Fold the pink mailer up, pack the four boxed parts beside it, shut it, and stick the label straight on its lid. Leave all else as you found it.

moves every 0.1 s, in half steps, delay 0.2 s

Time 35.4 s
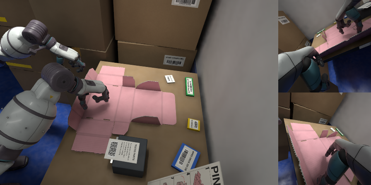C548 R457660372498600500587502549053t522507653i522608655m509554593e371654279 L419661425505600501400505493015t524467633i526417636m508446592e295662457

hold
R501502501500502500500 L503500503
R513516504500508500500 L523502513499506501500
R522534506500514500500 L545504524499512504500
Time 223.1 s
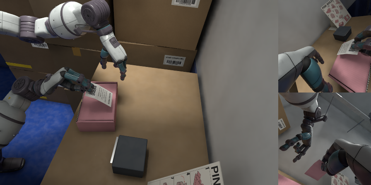C548 R454626366593534488534406496000t521548652i529564654m506566654e337668278 L476632396489599508417486554056t521495653i522390655m509446593e369619453

hold
hold
R503510497500498500500 L495500493500508500500t500498500i500502500
R503524497 L489498485501516499500t500493500i500506500m500500499
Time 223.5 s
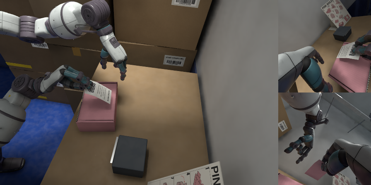C548 R454626367593534489534406496000t521548652i529564654m506566654e337668279 L476632396489599508417486554056t521495653i522390655m509446593e369619453

R503540497 L483498474504524496500t500499500i499500500m500499500
R501548499 L477498469507532495500t500496500i500504500
R497542500 L475500465505534497500t500502500i500498500
R494530500 L477500463505534497500i500499500
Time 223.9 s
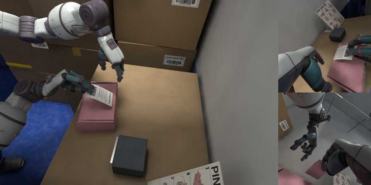C548 R454634367594534490534406497000t521548652i529564654m506566654e335668277 L473632392493599513427486567051t521491653i521393655m509445593e369619453

R490524499e494500489 L477504460505534497500
R487526499499500501500 L475508456505534497500
R487524499 L481518459503526497500
R492520500 L487522464501516499500
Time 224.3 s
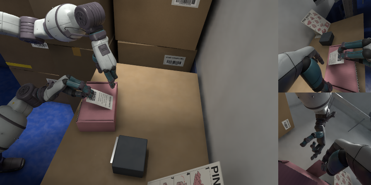C548 R452640367593534490534406497000t521548652i529564654m506566654e333669275 L468633383500598518445485582053t521492653i521392655m509445593e370619451

R496512499 L493516481
L498506493500502500500
R500500500
hold
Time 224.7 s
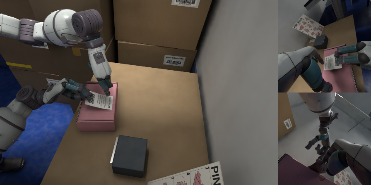C548 R451642366593534490534406497000t521548652i529564654m506566654e332669275 L467636378502598519451484586053t521492653i521392655m509445593e370620450

Rm500497499
hold
L500504494
L498514487500498500500
R500502500 L499524486
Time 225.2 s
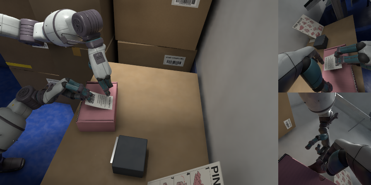C548 R451642366593534490534406497000t521548652i529564654m505566654e332669275 L467636378502598519451484586053t521492653i521392655m509445593e370621449

L500528492
L500530497
L499530501
L499524501
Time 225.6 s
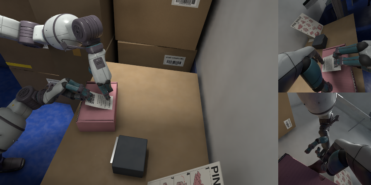C548 R451643366593535490534406497000t521548652i529564654m505566654e332669275 L466642376501598519451484586053t521492653i521392655m509445593e368623448

R500502500 L500518500
L500512500
hold
hold
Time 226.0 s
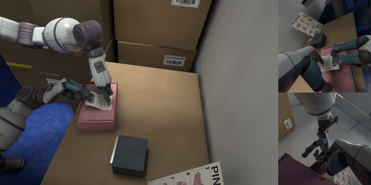C548 R451643366593534490534406497000t521548652i529564654m505566654e332669275 L466645376502598518451485586053t521492653i521393655m509445593e367625448

hold
L501510501i501499500
Ri500490496 L501512501
Li501498500
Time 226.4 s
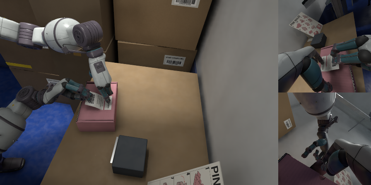C548 R451643366593534490534406497000t521548652i529564654m505566654e332669275 L466645376502598518451486586053t521492653i521393655m509445593e367625448

hold
hold
Rt500506498i500495498m500499499 Li500497500
Rt500501500i499500500m500499500
Rt500499500i500501500m500501500
